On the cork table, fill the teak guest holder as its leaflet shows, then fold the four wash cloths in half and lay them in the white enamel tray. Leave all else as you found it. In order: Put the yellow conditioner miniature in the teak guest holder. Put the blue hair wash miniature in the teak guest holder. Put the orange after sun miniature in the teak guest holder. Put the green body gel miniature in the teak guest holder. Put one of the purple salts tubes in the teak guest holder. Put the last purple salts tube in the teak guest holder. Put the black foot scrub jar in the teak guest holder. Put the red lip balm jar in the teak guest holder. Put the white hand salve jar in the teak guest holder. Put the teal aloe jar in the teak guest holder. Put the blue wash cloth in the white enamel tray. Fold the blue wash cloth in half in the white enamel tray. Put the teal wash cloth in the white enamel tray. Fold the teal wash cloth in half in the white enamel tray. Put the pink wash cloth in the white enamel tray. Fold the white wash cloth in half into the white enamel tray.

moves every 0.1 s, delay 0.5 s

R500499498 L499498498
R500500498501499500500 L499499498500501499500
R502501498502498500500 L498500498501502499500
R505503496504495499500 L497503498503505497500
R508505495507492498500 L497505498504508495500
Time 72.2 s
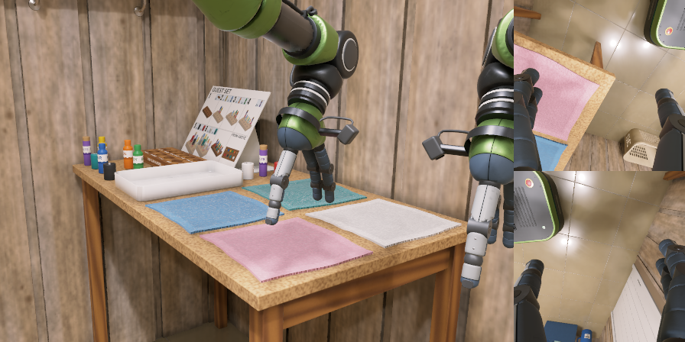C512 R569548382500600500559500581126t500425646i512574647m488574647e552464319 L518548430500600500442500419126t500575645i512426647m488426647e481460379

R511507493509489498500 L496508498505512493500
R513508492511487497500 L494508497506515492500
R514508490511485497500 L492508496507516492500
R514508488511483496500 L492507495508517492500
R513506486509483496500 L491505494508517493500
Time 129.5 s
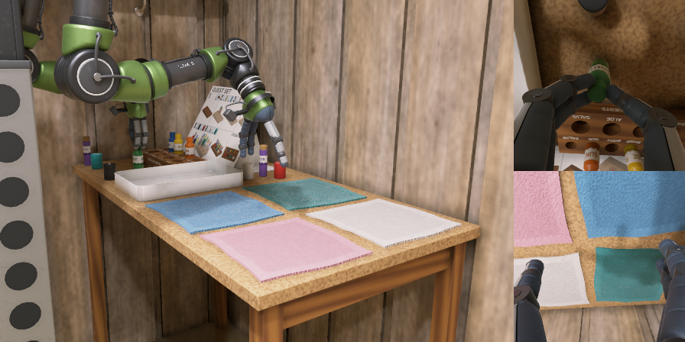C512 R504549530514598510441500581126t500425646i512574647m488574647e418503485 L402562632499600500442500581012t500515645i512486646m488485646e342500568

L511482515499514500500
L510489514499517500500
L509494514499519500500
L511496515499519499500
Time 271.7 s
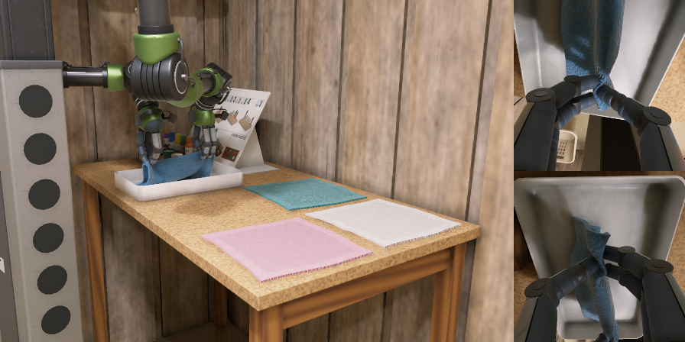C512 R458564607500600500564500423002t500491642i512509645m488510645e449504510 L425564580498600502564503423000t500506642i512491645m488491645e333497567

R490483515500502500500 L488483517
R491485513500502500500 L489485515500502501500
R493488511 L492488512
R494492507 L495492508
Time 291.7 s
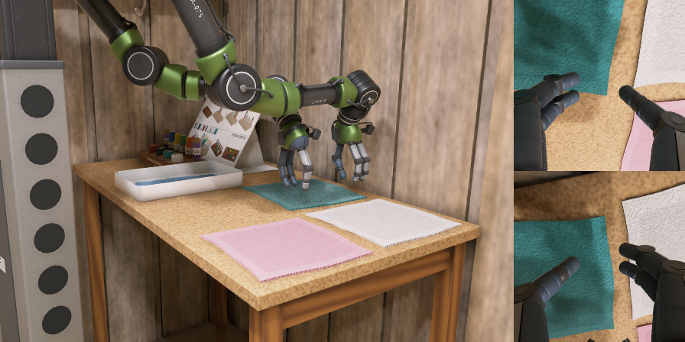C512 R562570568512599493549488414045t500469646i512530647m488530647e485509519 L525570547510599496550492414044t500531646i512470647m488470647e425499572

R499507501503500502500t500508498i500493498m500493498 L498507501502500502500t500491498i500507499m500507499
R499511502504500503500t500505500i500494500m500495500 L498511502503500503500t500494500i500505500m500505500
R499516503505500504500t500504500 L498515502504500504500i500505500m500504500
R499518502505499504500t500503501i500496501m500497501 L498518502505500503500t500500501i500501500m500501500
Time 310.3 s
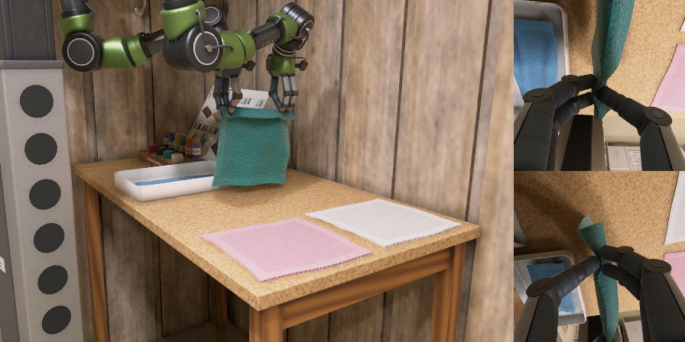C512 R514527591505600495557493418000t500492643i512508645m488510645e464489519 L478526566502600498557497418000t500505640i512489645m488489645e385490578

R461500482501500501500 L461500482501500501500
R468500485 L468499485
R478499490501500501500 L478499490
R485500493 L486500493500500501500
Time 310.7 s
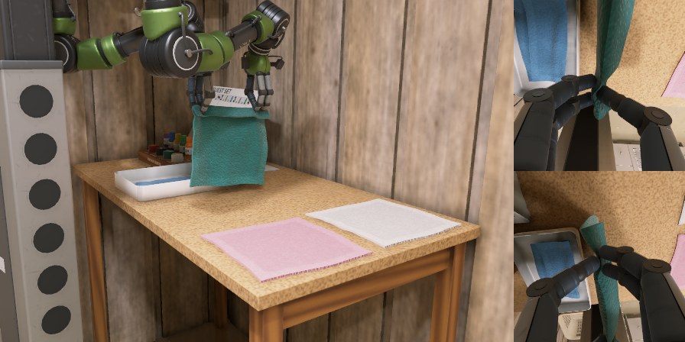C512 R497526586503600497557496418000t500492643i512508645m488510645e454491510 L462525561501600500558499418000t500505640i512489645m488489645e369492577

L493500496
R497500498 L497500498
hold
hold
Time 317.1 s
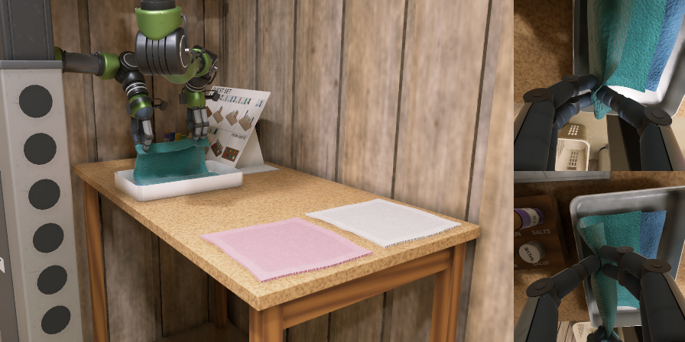C512 R451553620506600502558499418000t500492643i512508645m488509645e449490519 L417558595504600505558502419000t500505640i512489645m488489645e338484554

R507514489499502501500 L506509492499502501500
R508513488499503502500 L505508491499503501500
R508512488499503502500 L505507491499503501500
R508513488499503502500 L505507491499503502500
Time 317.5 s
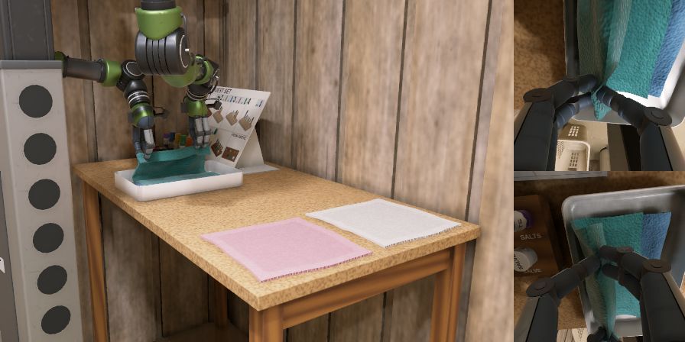C512 R453559619505600502557499418000t500492643i512508645m488509645e449490518 L418564594503600505557502418000t500505640i512489645m488489645e339485557

R507514489499503501500 L505507492499503502500
R505515492499502501500 L503510495
R503516495 L501512497499501501500
R501515498500500501500 L501512498
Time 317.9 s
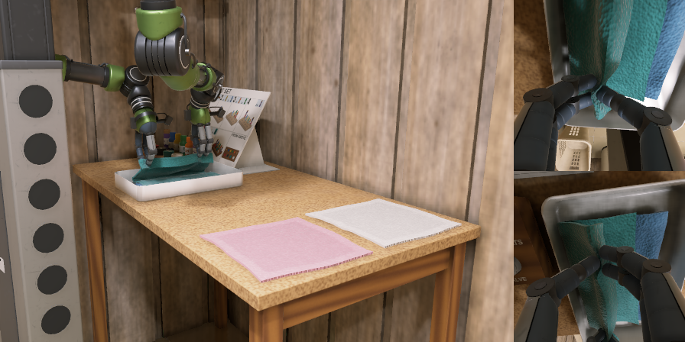C512 R455564615504600501555498417000t500492643i512508645m488509645e449491517 L420567592502600504555502417000t500505640i512489645m488489645e339486560

R500513499 L500510499
R500509499 L500507499
R500506499 L499505499
R500502500500500500500
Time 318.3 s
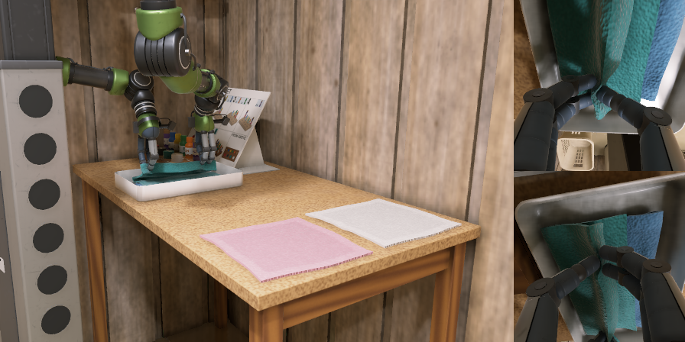C512 R458570612502600499552498415000t500492643i512508645m488510645e449491515 L422571589500600502552502415000t500505640i512489645m488489645e341487563

hold
hold
hold
Rt500510495 L499500499500500501500m500516493
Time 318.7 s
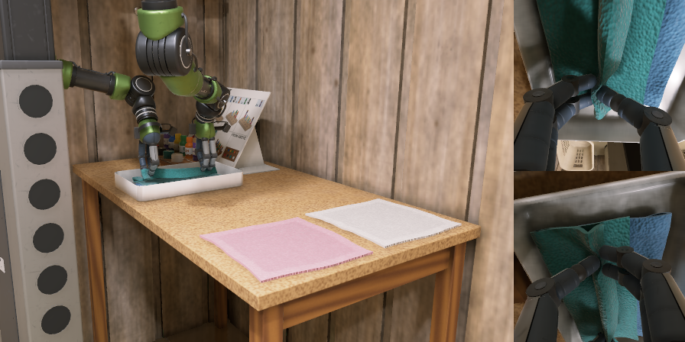C512 R458574612501600499552499415000t500492643i512508645m488509645e450491517 L422574589500600502552502415000t500505640i512489645m488489645e343488564

Rt500504498i500498498m500497498 Lt500494497i500509496m500509496
Rt500491501i500509500m500508500 L500499499t500510503i500496500m500495500
Rt500482502i500517501m500515501 L500499499t500521505i500487501m500486501
Rt500481503i500517502m500517502 Lt500523505i500485502m500484501
Ri500511502m500511502 Lm500488501
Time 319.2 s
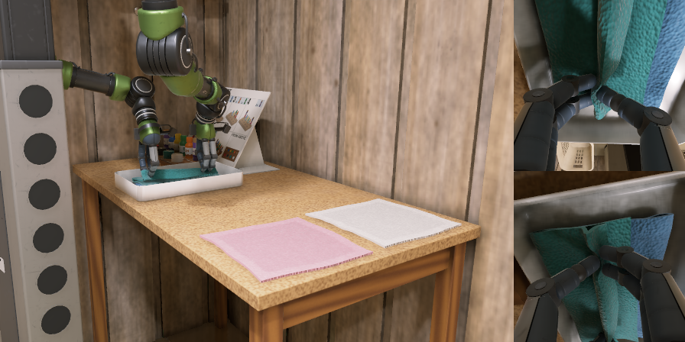C512 R458575612501600499552499415000t500492643i512508645m488509645e450491517 L422575589500600502552502415000t500505640i512489645m488489645e343488564

Rt500495501i500505501m500505501 Lt500506501i500494501
Rt500499500m500501500 Li500499500m500499500
Rt500499500i500502500m500502500 Lt500501500i500499500m500499500
R499497499 L500498499
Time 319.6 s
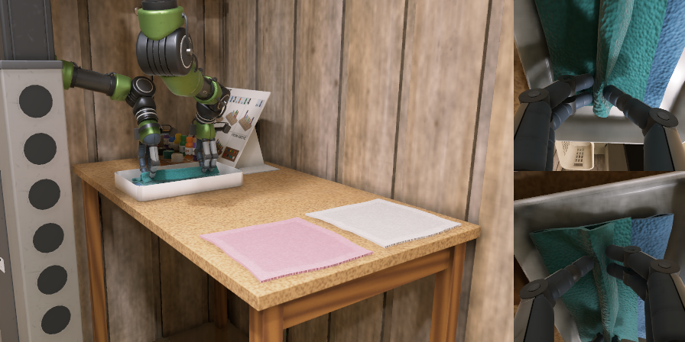C512 R458575612501600499552499415021t500481644i512518646m488518646e450491517 L422575589499600502552502415018t500517644i512482645m488482646e343488564

R499495498t500498500i500502500m500502500 L500495499t500502500i500498500m500498500
R499490498 L500490499500499500500
R500486498t500498500i500502500m500502500 L500486499t500502500i500497500m500498500
R500481499 L500481498i500498500
R501479499499499500500t500498500i500502500m500502500 L501479498500499500500m500498500
R501477499 L502477497
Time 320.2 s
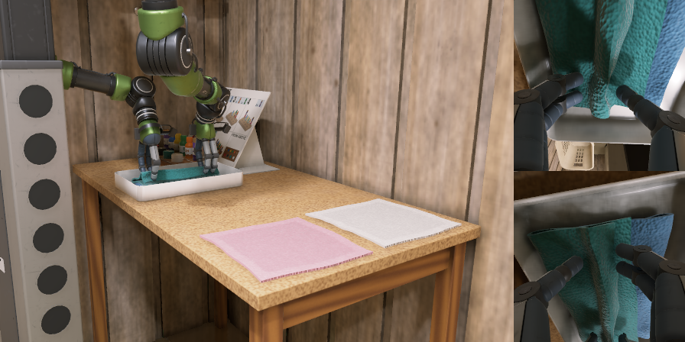C512 R458575612501600499552499415038t500472646i512527647m488527647e450491517 L422575589499600502552502415038t500528646i512474647m488473647e343488564

R503477498 L504477497500499500500m500499500
R505478497500499500500 L506478496500499500500
R507479496500498500500 L508479495500498500500
R508480496 L510480494
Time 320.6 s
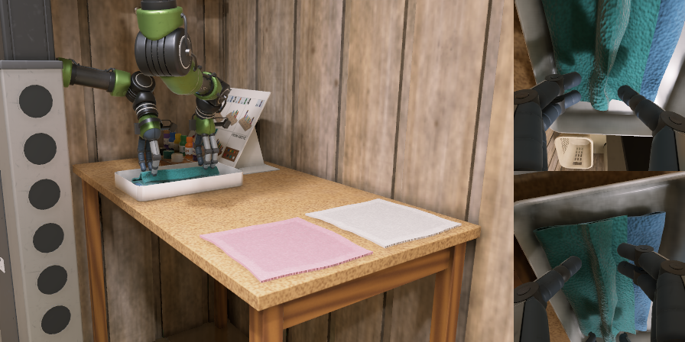C512 R458571611501600499552499415041t500471646i512528647m488528647e450491516 L422571589499600502553502415041t500530646i512471647m488472647e342488563

R509480496500498500500 L511481493500498500500
R509481496500498500500 L512481493500498500500
R510481495500498500500 L511482493500498500500
R509484495500498500500 L510483494500498500500
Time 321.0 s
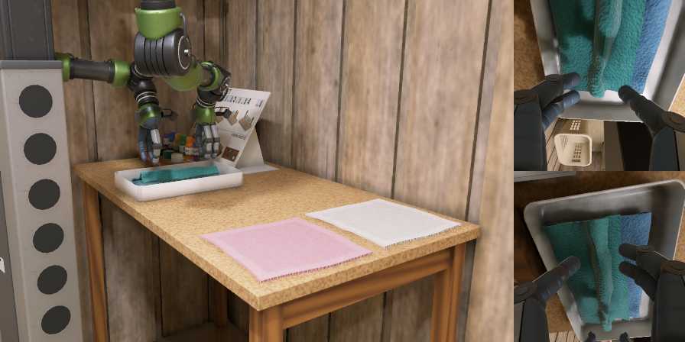C512 R459562611501600498553498416044t500469646i512530647m488530647e449491514 L424562588499600501554502416043t500531646i512471647m488470647e340487563

R507486496 L508487494
R504491497 L505490495
R502493498 L503494497
L501497498500499500500
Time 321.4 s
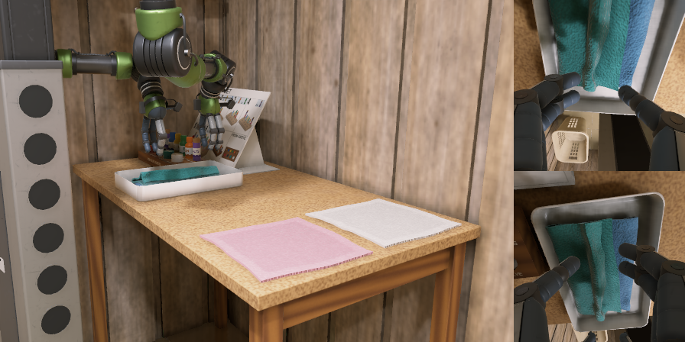C512 R462556610501600499555498417044t500469646i512530647m488530647e450491513 L427556587499600501556502417043t500531646i512471647m488470647e340487566

hold
R500500499500499500500
hold
hold
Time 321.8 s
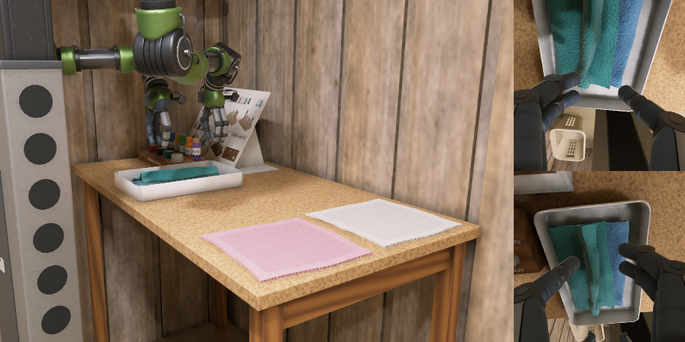C512 R466550609501600499557499418044t500469646i512530647m488530647e450491513 L431550585498600501557502418043t500531646i512471647m488470647e341488568

R498502500t500504500i500496500m500496500 L498502500t500496500i500504500m500504500
R496505500t500504499i500497499m500497499 L496505501t500494499i500505499m500504499
R493511502500501500500t500503500i500496500m500496500 L493511502500501500500t500497500i500504500m500503500
R490516503t500503499i500497499m500497499 L490516503t500495499i500504499m500504500
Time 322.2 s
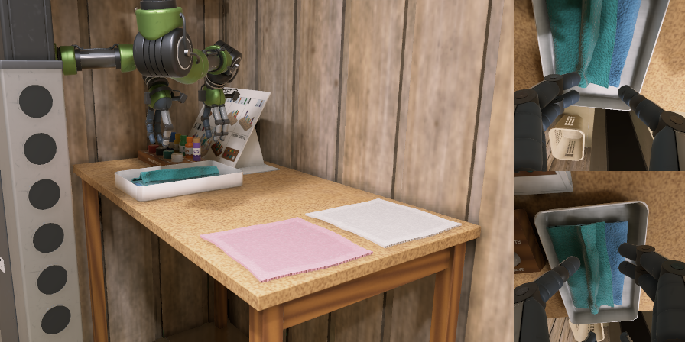C512 R466549609501600499557498418044t500469646i512530647m488530647e450491513 L431550584498600501558502419043t500531646i512471647m488470647e341488568

R488522505t500508498i500494499m500494499 L487521505t500488496i500509497m500509498
R486525505500501500500t500501500i500499500m500499500 L485524506499501500500t500499500i500501500m500501500
R486527505t500504500i500497500m500497500 L485527506t500496499i500504499m500503499
R487528505500501501500t500500502m500499501 L486528506500502499500t500504502i500498501m500499501
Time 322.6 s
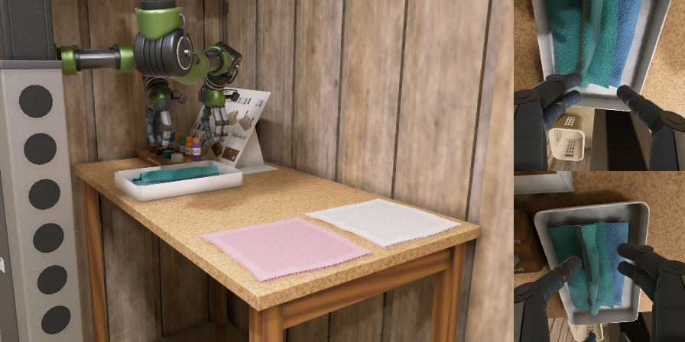C512 R466550609501600499558498418039t500471646i512528647m488528647e450491513 L431550585498600501558502419038t500528646i512473647m488473646e341488567

R490530503t500504499i500497499m500497499 L489529504t500497500i500502500m500503500
R494530501t500500501i500499500m500499500 L493529502500501500500t500492498i500505499m500507499
R497527500t500499500 L496526500t500502501i500498501m500499501
R499522500500501500500 L498521500i500498501m500498501
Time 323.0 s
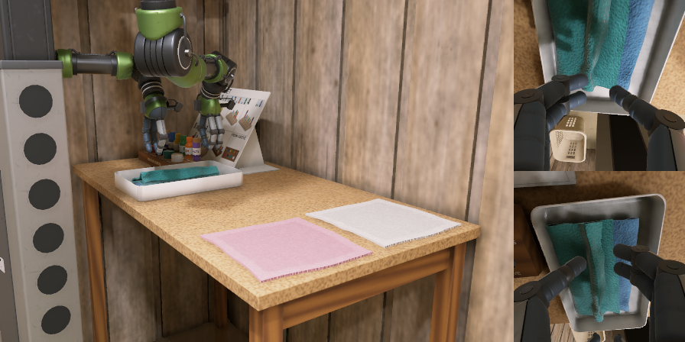C512 R462556610501600498557498418030t500476644i512524646m488524646e450491514 L427556586498600501557502418024t500520643i512479645m488478645e340487565

R499515499 L499514500
R499510498 L499509499
hold
hold
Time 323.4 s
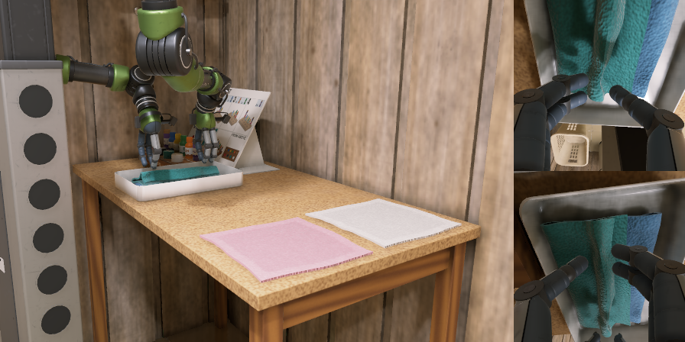C512 R458569612500600498556498417026t500478645i512522646m488522646e450491517 L423568588499600500556501417021t500519644i512480645m488480646e341487563

L500500499
hold
hold
hold
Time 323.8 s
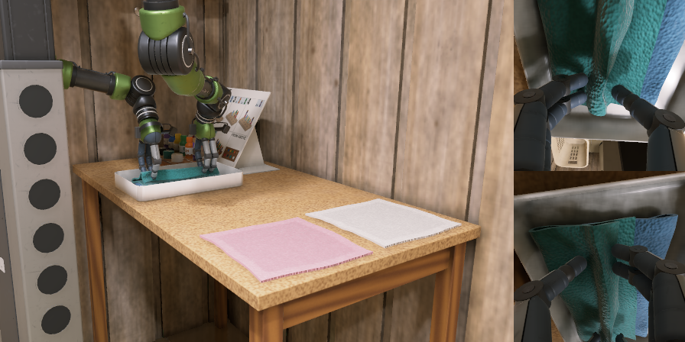C512 R458575612500600497555498417028t500477645i512522646m488522646e450490519 L422574589498600500556501417027t500523645i512479646m488479647e343488564

Rt500504500i500497500m500497500 Lt500496500i500503500m500504500
Rt500503499i500499500m500498500 Lt500495498i500503499m500504499
Rt500510497i500494498m500493498 Lt500497500i500503500m500503500
Rt500502500i500499500m500499500 Lt500495498i500504499m500504499
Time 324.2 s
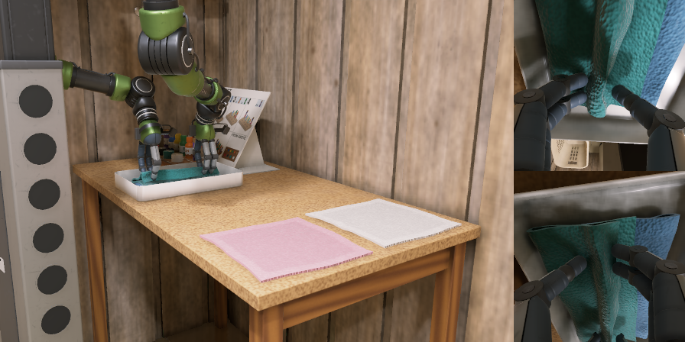C512 R458576612500600498555498417029t500477645i512522646m488522646e450490519 L422575588498600500556501417027t500523646i512479646m488478647e343488564

Rt500508498i500494499m500494499 Lt500489496i500508497m500509497
Rt500497501i500500501m500501501 Lt500499500i500501500m500502500
Rt500502500i500499500m500498500 Lt500504502i500498501m500498501
Rt500505499i500496499m500495499 Li500496502m500495502
Rt500511496i500492497m500492497 Lt500499501i500501501m500501501
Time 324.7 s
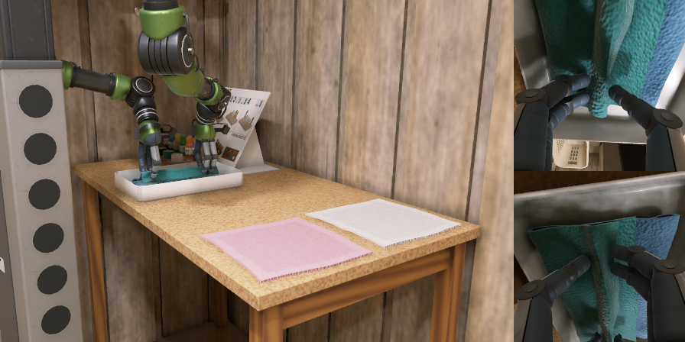C512 R458576612500600498555498417019t500483644i512519645m488518645e450490519 L422575588499600500556501417020t500519645i512481646m488482646e343488564

Rt500516493i500487496m500487496 Lt500497499i500502500m500503499
Rt500514494i500488496m500488496 Lt500488495i500509497m500510496
Ri500491497 Lt500499500i500501500m500501500
Rt500510496i500493498m500491497 Lt500494498i500505499m500505499
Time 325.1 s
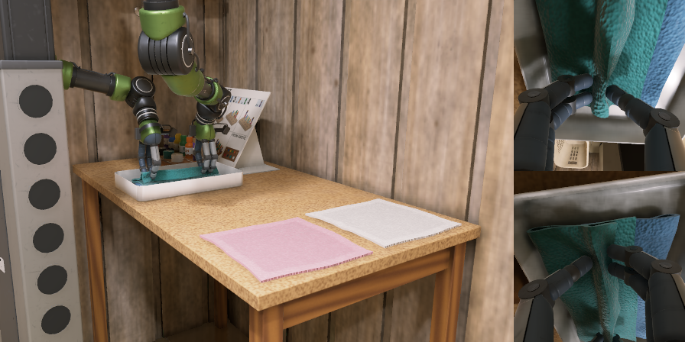C512 R458576612500600498555498417016t500484644i512517646m488516646e450490519 L422575588498600500556501417016t500517645i512484646m488484646e343488564

Rt500508497i500494499m500493498 L499500499t500490496i500508497m500509497
Rt500510496i500493498m500491497 Lt500485493i500512495m500513495
Rt500513494i500490496m500489496 Lt500486493i500512495m500512495
Rt500514493i500489495m500488495 Lt500487494m500512495
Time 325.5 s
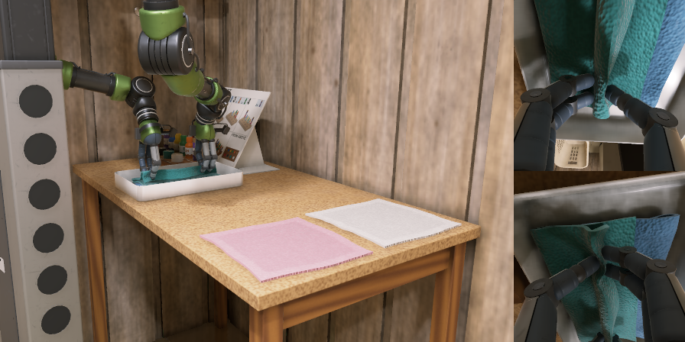C512 R458576612500600498555498417002t500492642i512510644m488511644e450490519 L422575588498600500556501417006t500512643i512487645m488488645e343488564

Rt500515493
Rm500487495 Lt500487494
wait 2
Ri500489496 Lm500512495
hold
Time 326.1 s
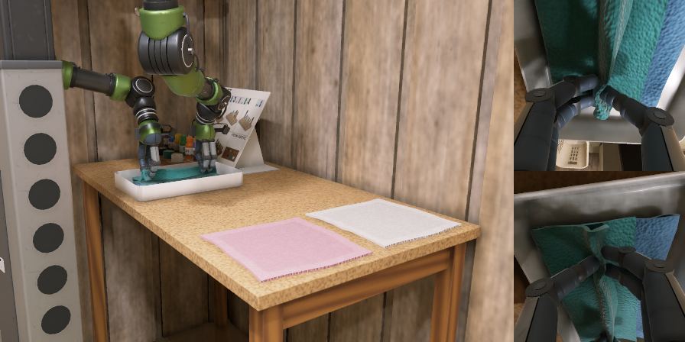C512 R458576612500600498555498417002t500492643i512510644m488510645e450490519 L422575588499600500556501417000t500508642i512491644m488491645e343488564

hold
L500498499
R500497499 L500497499
R500494499i500488495 L500495498
R500491498501500500500 L499493498501501500500
R500490497 L499491497
R501488497 L500489497
R502488497 L501489496
R502488496500501499500 L502489496
R502490496 L502491496
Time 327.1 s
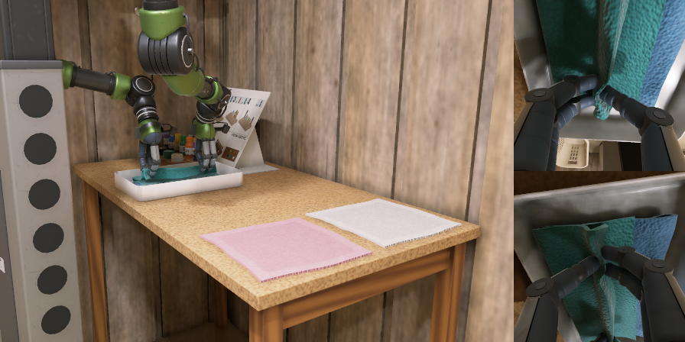C512 R458574612500600498555498417001t500492643i512509645m488510645e450490519 L422574588498600500556501417000t500508642i512490644m488491645e343488564

R502491496501500499500 L502493497
R501494497 L501495497500500499500
R501496498 L500496498
R500497499500500500500 L500498498
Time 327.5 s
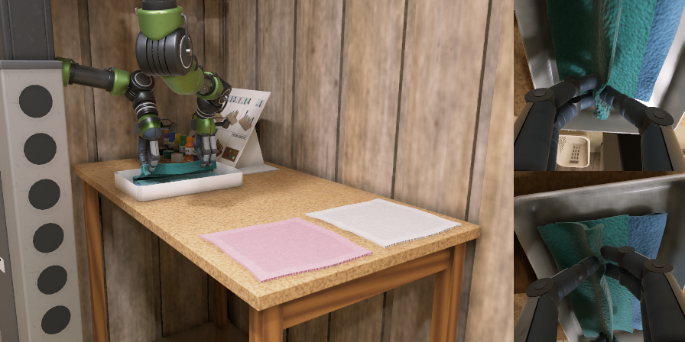C512 R458571611500600498555499417001t500492643i512509645m488511645e450491517 L423570588498600501555502416000t500508642i512490644m488491645e341487564

hold
hold
hold
R500500499t500513493i500491496m500488495 Lt500489495i500509497m500510496
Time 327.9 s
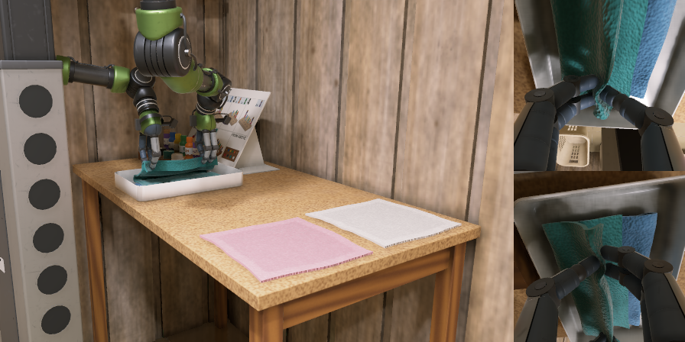C512 R459568610501600499555499417001t500492643i512509645m488511645e450491514 L423568587499600501555501416000t500508642i512490644m488491645e340487564

Rt500501498i500501499m500499498 Lt500500499i500499499m500500499
Rt500486502i500513502m500512501 Lt500515503i500487502m500487502
Rt500480503i500518502m500517502 Lt500521503i500482502m500482502
Rt500479503i500517502m500517502 Lt500521503i500483502m500482501
Rt500489501i500510501m500510501 L499499499501500500500t500511501i500490501m500490500
Ri500504500m500504500 Lt500503500i500496500m500496500
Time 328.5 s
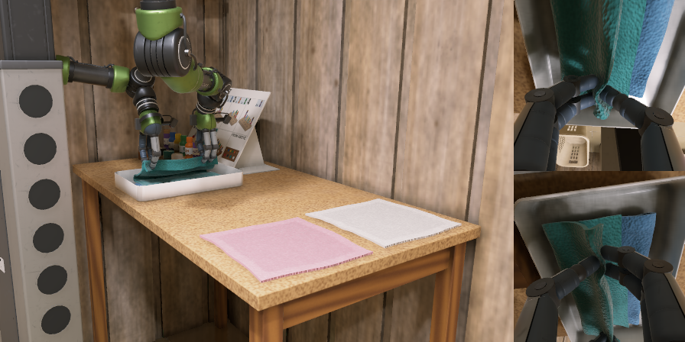C512 R459567610501600499555499417002t500492643i512509645m488511645e450491514 L423567587499600501555501416001t500508642i512490645m488491645e340487564

Li500499500
hold
hold
hold
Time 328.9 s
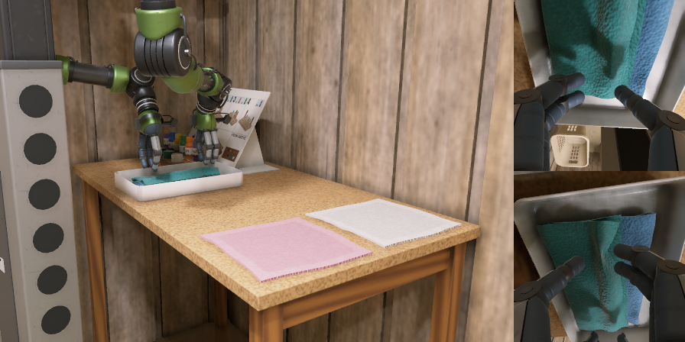C512 R459568610501600499555499417037t500472646i512526647m488526647e450491514 L423567587499600501555501416037t500528645i512474647m488474646e340487564

hold
R500495498 L501495498
R501489496t500499500i500502500m500502500 L502490496t500501500i500499500m500498500
R505479492 L505480491500499500500
R509473486500499500500t500497500i500503500m500503500 L509474484t500503500i500497500m500497500
R515472476 L515472474499499500500
R520476466t500497500i500502500m500503500 L520477464t500503500i500497500m500498500
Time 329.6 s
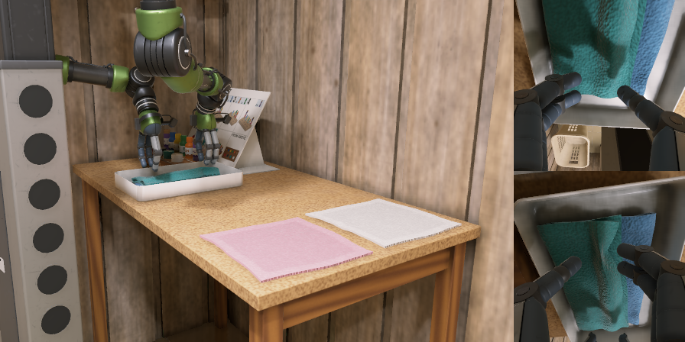C512 R459567610501600499555499417041t500471645i512528647m488528647e450491514 L423567587499600502555502416040t500529645i512472647m488472647e340487564

R525483458i500502500m500502500 L524483458
R527489455499500500500t500498500i500502500m500502500 L525488454t500502500i500498500m500498500
R528493454 L526492453
R528495455t500498500i500502500m500502500 L526495453t500502500i500498500m500498500
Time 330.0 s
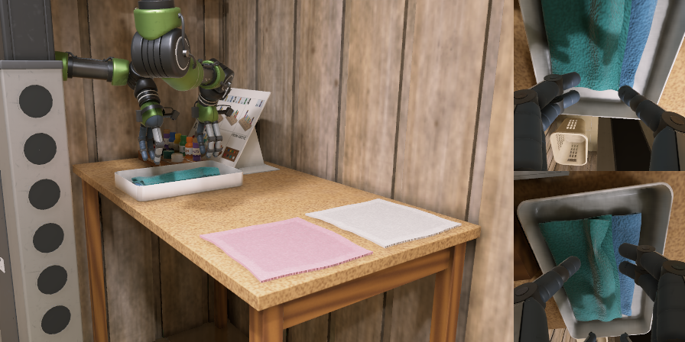C512 R461560607501600499556499417045t500469645i512530647m488530647e449491511 L426560583499600502556502417044t500531645i512470647m488470647e338487565

R528497456 L527497454
R528499456t500498500i500502500m500502500 L527499454t500502500i500498500m500498500
R528501456500499500500 L528500454500499500500
R529501456i500502500m500502500 L528501454t500502500i500498500m500498500
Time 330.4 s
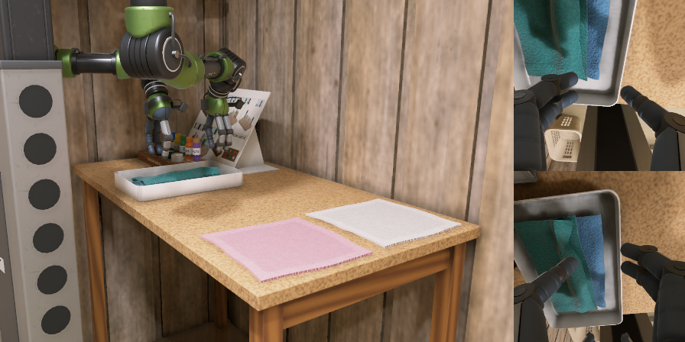C512 R471554593501600499556499417049t500466645i512532647m488532647e447492501 L435554569499600501556502417048t500533645i512468647m488468647e339488574

R529502456499499499500t500499500 L528501455
R528501457499499499500t500499500 L528501456499499499500
R524501462 L524500461m500499500
R520501469 L519500468
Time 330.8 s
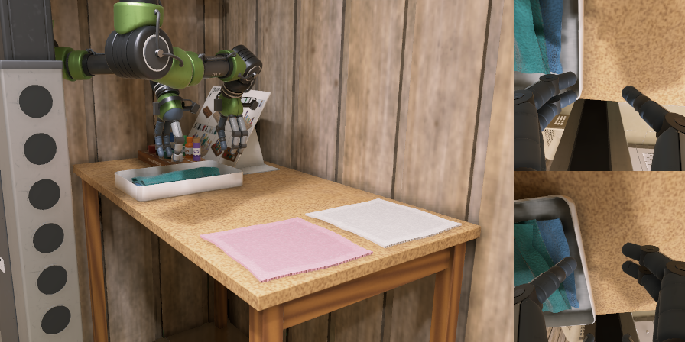C512 R482553578500600499556499417052t500465645i512534647m488534647e442492494 L445554552499600501556502417052t500535645i512466647m488466646e349490580

R513501479 L513500478
R508500486 L508500486
L503500493
hold
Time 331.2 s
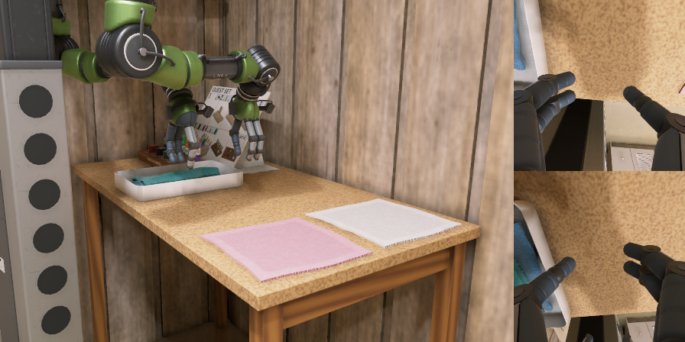C512 R492554562500600499557499418055t500464645i512535647m488535647e437491492 L456554537499600502557502418054t500537645i512465646m488465646e363492579

hold
L499499500
hold
hold
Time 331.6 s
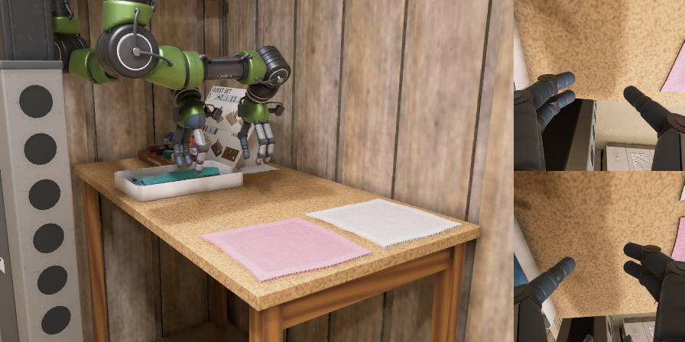C512 R497554555500600499557499418055t500464645i512535647m488535647e436491493 L461554529499600501557502418055t500537645i512465646m488465646e371492576

hold
hold
L498500501
R499500501
hold
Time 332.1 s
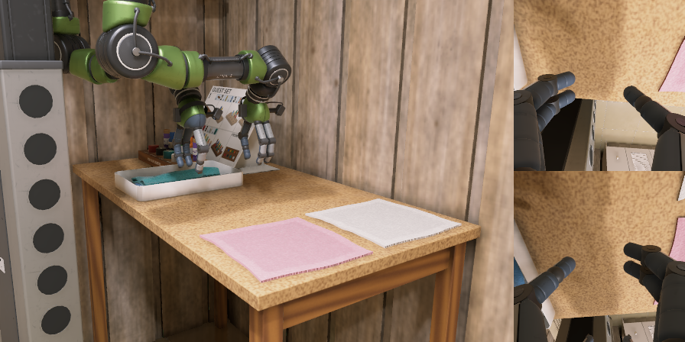C512 R498554555501600499557499418055t500464645i512535647m488535647e436491494 L461554529499600501557501418055t500537645i512465646m488465646e372492575

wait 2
R499499499 B500499500
B498493499
B495481497
B492467494
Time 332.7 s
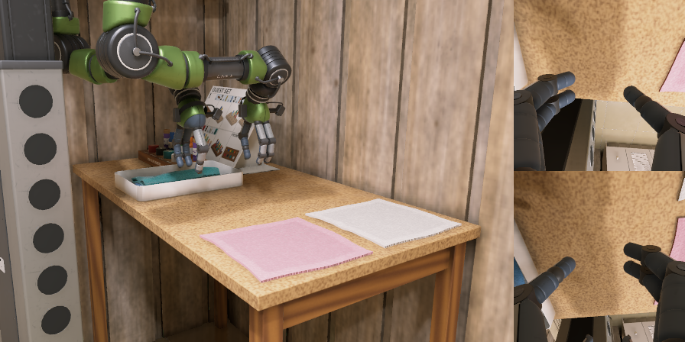C512 R498554555501600499557499418055t500464645i512535647m488535647e436491494 L461554529499600501557501418055t500537645i512465646m488465646e372492575

L502500495 B490456492
B488449491
B487445491
B487446491
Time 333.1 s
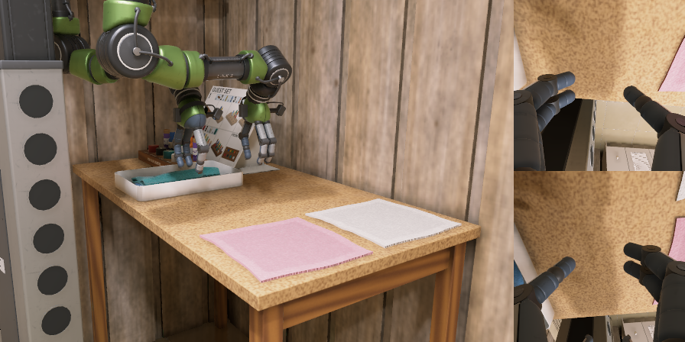C512 R499554553501600498557498418055t500464645i512535647m488535647e436491493 L462554528499600501557501418055t500537645i512465646m488465646e372492575

B488452492
B490462494
B494474496
B497487497
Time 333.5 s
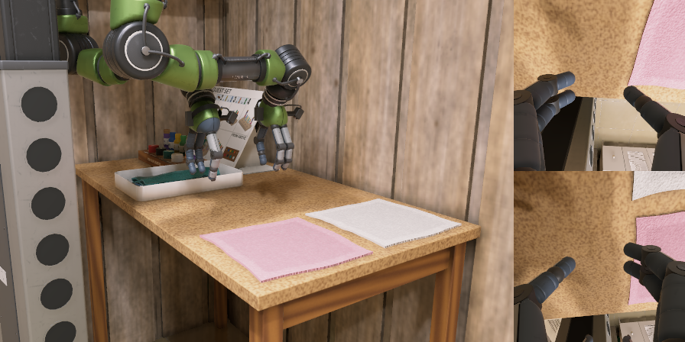C512 R510554533501600499555499417055t500463645i512535647m488535647e445491477 L473554509499600501555501417055t500537645i512465646m488465646e383492560

hold
hold
hold
R500500499
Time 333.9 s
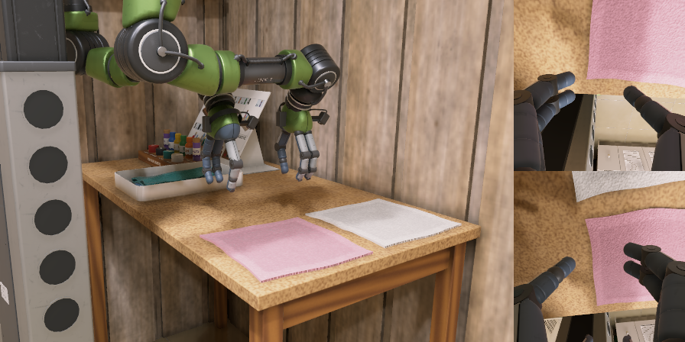C512 R521555513500600499553499415055t500463645i512535647m488535647e455491457 L483555489499600501553502416055t500537645i512465646m488465646e395492542

hold
hold
hold
hold
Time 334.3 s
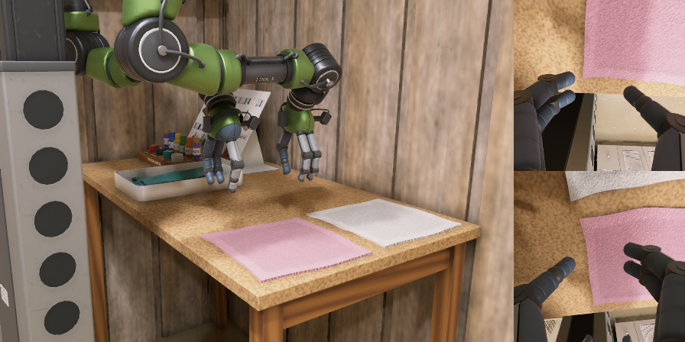C512 R521554513501600499553498415055t500463645i512535647m488535647e457491454 L483554489499600501553501415055t500537645i512465646m488465646e396492540

hold
R498502501t500501500i500498500m500498500 L498502501t500499500i500502500m500501500
R499505500t500503500 L499506500t500497500m500502500
R499512499t500510498i500492499m500492499 L499512499t500490499i500507499m500507499
